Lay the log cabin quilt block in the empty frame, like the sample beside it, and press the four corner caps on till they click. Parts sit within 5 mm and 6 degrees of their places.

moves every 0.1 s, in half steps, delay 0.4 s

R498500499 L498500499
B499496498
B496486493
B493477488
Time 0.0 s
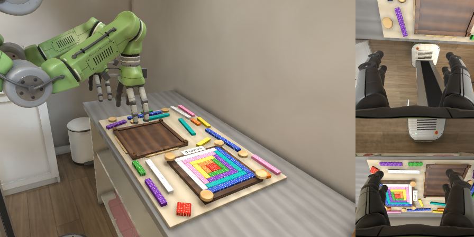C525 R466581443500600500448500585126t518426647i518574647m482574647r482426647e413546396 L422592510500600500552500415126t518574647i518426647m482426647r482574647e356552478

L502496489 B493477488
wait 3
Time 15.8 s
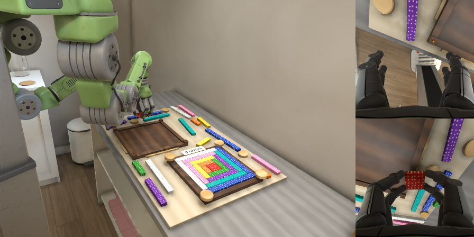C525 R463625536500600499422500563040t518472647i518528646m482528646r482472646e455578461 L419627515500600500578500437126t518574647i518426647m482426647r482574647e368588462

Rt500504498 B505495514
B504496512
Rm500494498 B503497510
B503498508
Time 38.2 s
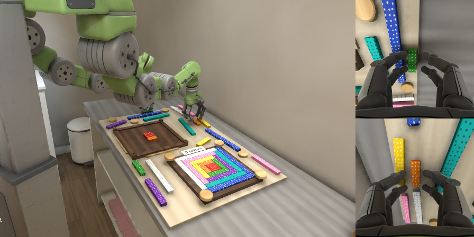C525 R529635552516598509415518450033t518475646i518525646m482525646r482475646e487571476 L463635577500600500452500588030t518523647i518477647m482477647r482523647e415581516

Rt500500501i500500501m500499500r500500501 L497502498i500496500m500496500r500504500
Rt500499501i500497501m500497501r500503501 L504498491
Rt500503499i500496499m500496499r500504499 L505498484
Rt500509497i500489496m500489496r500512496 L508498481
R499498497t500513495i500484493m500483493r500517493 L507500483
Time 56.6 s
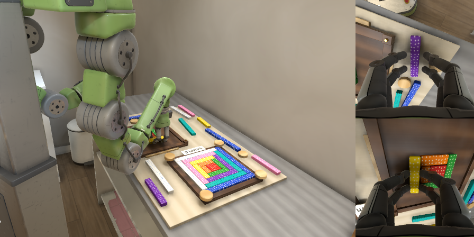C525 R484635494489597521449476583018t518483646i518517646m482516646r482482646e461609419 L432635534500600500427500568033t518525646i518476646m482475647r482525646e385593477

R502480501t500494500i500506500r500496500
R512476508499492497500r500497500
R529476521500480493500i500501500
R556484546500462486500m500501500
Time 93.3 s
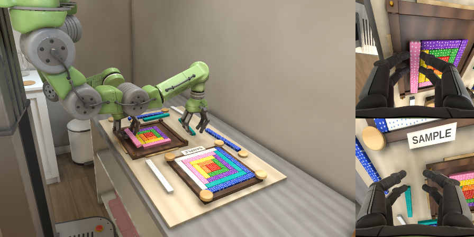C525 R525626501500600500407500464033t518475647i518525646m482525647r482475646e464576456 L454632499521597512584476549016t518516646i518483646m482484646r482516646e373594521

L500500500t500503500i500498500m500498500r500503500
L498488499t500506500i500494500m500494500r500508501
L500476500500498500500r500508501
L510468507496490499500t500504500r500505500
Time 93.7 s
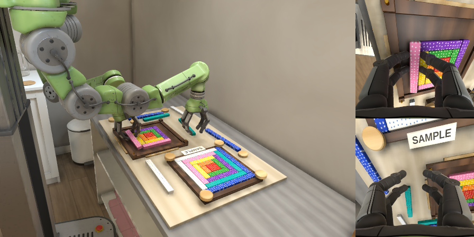C525 R525626501500600500407500464033t518475647i518525646m482525647r482475646e464576456 L455634500521597513584475548020t518518646i518482646m482481646r482517646e373595521

R497498501 L524470518493478500500r500502500
R497498512 L542480538488458500500
R496498528 L557492559484438502500
R493498555 L561498578483426503500
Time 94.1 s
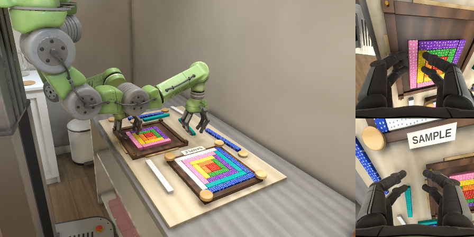C525 R525626501500600500407500464033t518475647i518525646m482525647r482475646e464576456 L455632500521597513584475549031t518523646i518476646m482476646r482524647e374594521

R489500579 L559498589483422503500
R487500592 L550498595484420502500
R486504594 L540498599486420503500
R487518578 L531498602488420504500
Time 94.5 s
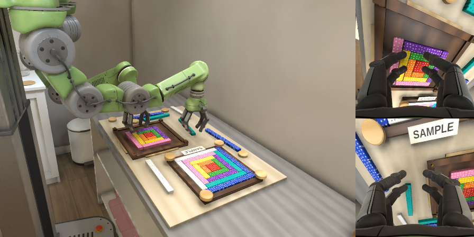C525 R524626504500600500407500464033t518475647i518525646m482525647r482475646e464576457 L463629507518598510568481571033t518525646i518475646m482475646r482525646e381594516

R490532556 L523498604488418507500
R494540527 L513498604490420508500e556482532
R496534509e503500507 L504502599493424507500e541474532
R498520499e502508501 L496512579497438505500e526486527
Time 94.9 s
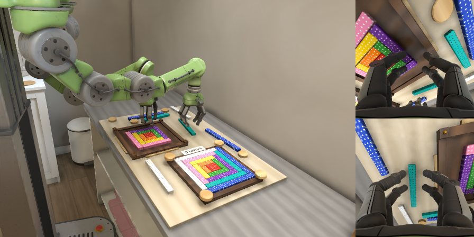C525 R522627521499600500407499464033t518475647i518525647m482525647r482475646e467569468 L473629526510599506519493598034t518525646i518475646m482475646r482525646e395594515

Re500506500 L491524554499456504500
L490528527501476503500
L494524508
L498514499
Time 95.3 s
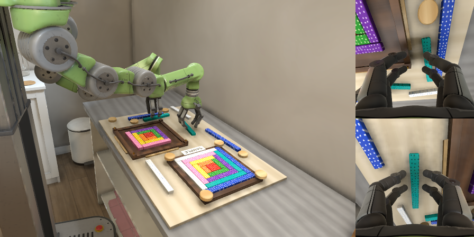C525 R521635530499600500407499465033t518475647i518525647m482525647r482475646e468566474 L477629550502600500458501591034t518525646i518475646m482475646r482525646e406591522

hold
hold
hold
L501506491t500504500i500496500m500496500r500503500
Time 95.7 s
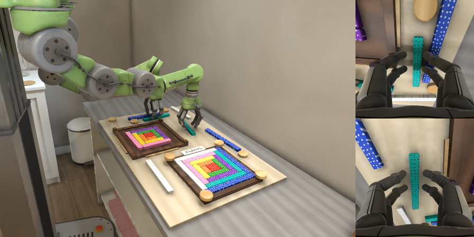C525 R521635530500600500407500464033t518475647i518525647m482525647r482475646e468567474 L475634556500600500444500583034t518525646i518475646m482475646r482525646e408592524

L506512487t500507500i500493500m500493500r500507500
L505510489
L501502496
L494500501m500493501
L491500506m500492501
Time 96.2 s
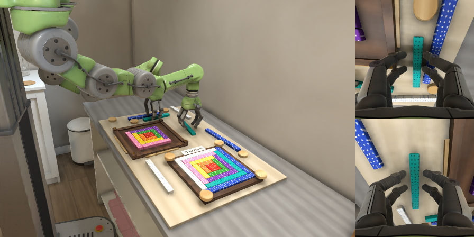C525 R521635530500600500407500464033t518475647i518525647m482525647r482475646e468567474 L476635555500600500445500583035t518526646i518474646m482474646r482526646e408593524

L489500509m500493501
L488502511m500495501
L494506506m500498500
L498510499m500502500r500503501
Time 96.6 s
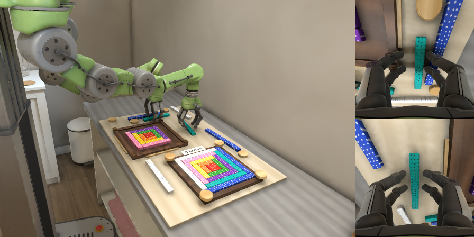C525 R521635530500600500407500464033t518475647i518525647m482525647r482475646e468567474 L476637555501600500445500583047t518532646i518469646m482472646r482531646e408594524

L501510496t500501501r500505502
hold
Lm500501500r500506502
hold
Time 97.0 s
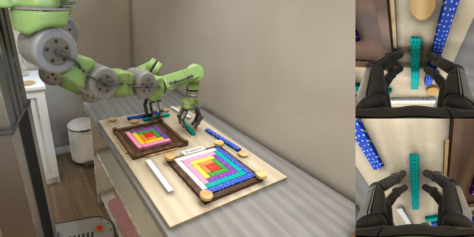C525 R521635529500600500407500464033t518475647i518525647m482525647r482475646e468567474 L475637557501600500445500583047t518531646i518468646m482465647r482529646e407594524

R499500497t500503500i500497500m500497500r500502500 Lt500497500i500502500m500503500r500498500
R498512499t500505500i500492500m500495500r500508500 L496504502499500502500t500491500i500508501m500508500r500491500
R498522499t500505500i500495500m500495500r500506500 L495506504t500487500i500511501m500512500r500487500
R497518498t500505500i500495500m500495500r500505500 Lt500487500i500512500m500512500r500487500
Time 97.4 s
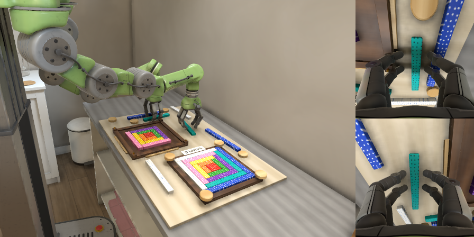C525 R521635530500600500407500464033t518475647i518525647m482525647r482475646e468567474 L475638556501600500445500583048t518532647i518468646m482468647r482531647e407594524

Rt500505500i500495500m500495500r500504500 L497498501t500494500i500506500m500507500r500494500
R498498496501500498500t500501500i500498500m500499500r500501500 Lt500496500i500506500m500505500r500494500
Rt500504499i500493498m500494498r500507498 Lt500497499i500504499m500504499r500495498
Rt500508496i500487495m500488495r500513495 Lt500492497i500510496m500510496r500489495
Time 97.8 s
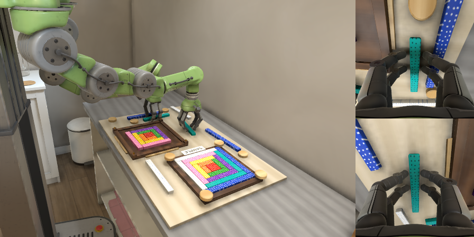C525 R521638530500600500407500464024t518480647i518520647m482521647r482481646e468567474 L474639557500600500445500583033t518524647i518474647m482475647r482523647e407595524

Rt500511495i500484493m500484493r500516493 Lt500488495i500516493m500515493r500484493
R497488498m500485494r500515494 Lm500516494
R497476498 L499496497i500516494r500484494
R499466497 L499478497
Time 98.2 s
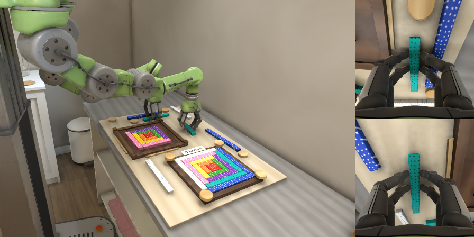C525 R521638530500600500407500464019t518482647i518517647m482518647r482483647e468568474 L474639557500600500445500583019t518517647i518482647m482482647r482517647e407595524

R499464497 L499460494
R498470496 L503450481498500499500
R498480496e502498501 L509452458494502498500e503468495
L520468419489502495500e497478486
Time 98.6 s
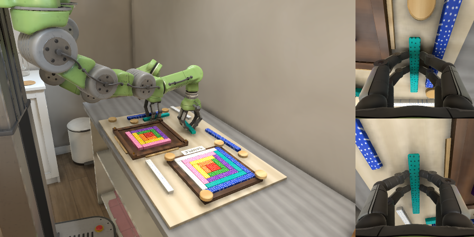C525 R521636530500600500407500464016t518484646i518516646m482517646r482484646e467568473 L474639557500600500445500583016t518515646i518483646m482483646r482516646e407595524

L518486390487504491500e487498477
L479498379483506489500e445512466
L431500387482506488500e407518463
Re503490502 L401500406483504489500e386520463
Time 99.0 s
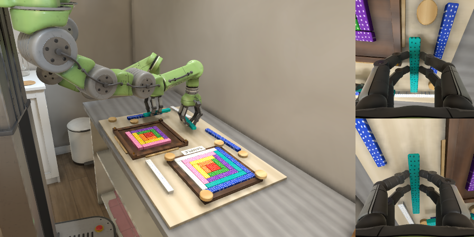C525 R521630530500600500407501464016t518484646i518516646m482517646r482484646e467567473 L476629552501600497446503584016t518515646i518483646m482483646r482516646e408590524

L401502425484504492500e389516468
L426508449487504494500
L457518471492502497500
L482520488
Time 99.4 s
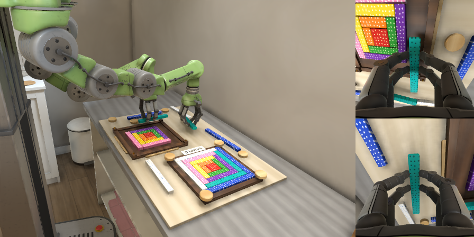C525 R521631530500600500407500464016t518484646i518516646m482517646r482484646e467567473 L472628531507599488449514585016t518515646i518483646m482483646r482516646e397591517

L496516495
L499508497
hold
hold
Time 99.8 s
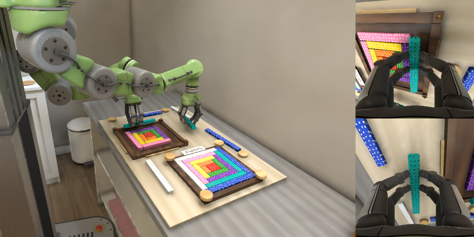C525 R521630530500600500407500464016t518484646i518516646m482517646r482484646e467567474 L457630519512597480452524584016t518515646i518483646m482483646r482516646e379594512

hold
L499506497499502502500t500491497i500512496m500512496r500489496
L502512497496502502500t500497499i500504499m500504499r500496499
L502512494t500501500i500499500m500499500r500501500
